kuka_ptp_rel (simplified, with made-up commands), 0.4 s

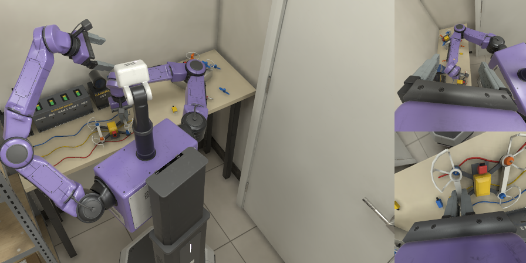R joints 99 51 96 123 60 121 -126, 399 -146 69, 0 0 -100, 39 92 0, 11. L joints 146 24 98 74 130 94 -74, 306 -62 512, -6 -78 -63, -86 36 -37, 94. Torso joints 627. Base. Camera -637 470 1318, 46 -48 -75, -71 -71 2

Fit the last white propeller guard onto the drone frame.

R: PTP_REL {A1 -1.48, A2 0.33, A3 -0.86, A4 0.81, A5 -0.78, A6 -1.89, A7 1.25}
R: GRIP(0.3)
L: PTP_REL {A1 0.01, A2 0.06, A3 0.01, A4 0.07, A5 0.01, A6 -0.02, A7 0.02}
